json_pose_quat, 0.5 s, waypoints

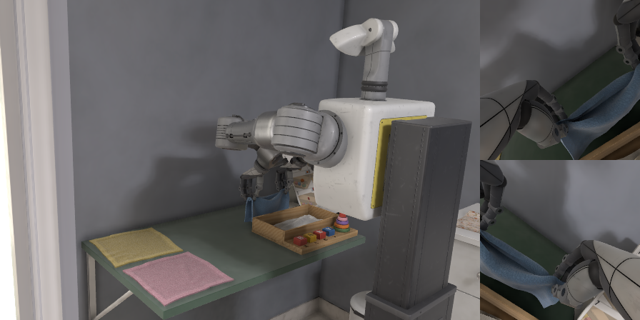R 685 -366 125, -1 0 -100, 100 0 -1, 5, tips 17 43 132, 25 64 135, 7 65 135, -11 60 131. L 685 -182 125, -2 1 -100, -100 1 2, 5, tips 18 -44 132, 24 -65 135, 6 -67 135, -11 -62 132. Base. Camera -603 1005 669, 74 -64 -22, -65 -76 4
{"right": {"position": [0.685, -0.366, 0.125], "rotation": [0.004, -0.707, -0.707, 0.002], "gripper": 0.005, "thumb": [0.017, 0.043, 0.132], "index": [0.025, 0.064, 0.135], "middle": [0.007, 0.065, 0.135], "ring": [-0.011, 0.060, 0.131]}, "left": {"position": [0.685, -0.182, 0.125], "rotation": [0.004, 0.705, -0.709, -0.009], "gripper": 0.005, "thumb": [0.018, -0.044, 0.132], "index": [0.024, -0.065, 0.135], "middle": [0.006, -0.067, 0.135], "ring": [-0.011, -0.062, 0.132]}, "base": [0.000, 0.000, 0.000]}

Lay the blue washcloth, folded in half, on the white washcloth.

{"right": {"position": [0.669, -0.412, 0.123], "rotation": [0.005, -0.707, -0.707, 0.003], "gripper": 0.000, "thumb": [0.018, 0.059, 0.126], "index": [0.023, 0.052, 0.131], "middle": [0.006, 0.059, 0.133], "ring": [-0.011, 0.059, 0.131]}, "left": {"position": [0.670, -0.227, 0.122], "rotation": [0.003, 0.705, -0.709, -0.007], "gripper": 0.000, "thumb": [0.019, -0.058, 0.127], "index": [0.023, -0.054, 0.131], "middle": [0.006, -0.061, 0.133], "ring": [-0.011, -0.062, 0.131]}}
